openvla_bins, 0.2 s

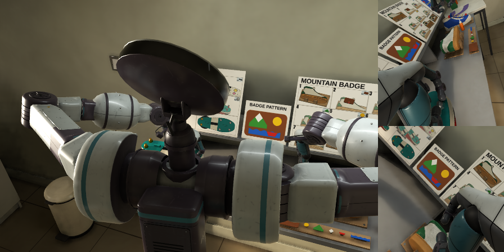R 423 123 1402, 11 82 56, 7 -57 82, 9, tips 24 38 133, 26 79 135, 8 55 93. L 11 130 1615, 11 83 55, -99 14 -2, 0, tips 15 -43 134, 35 -68 136, 9 -56 86. Base. Camera 1216, -10 -82 -56

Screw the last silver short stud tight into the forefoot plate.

128 128 128 128 128 128 20 128 128 128 128 128 128 128 128 128 128 128 128 128 128 128 0 123 134 130 132 122 130 128 128 128 128 128 128
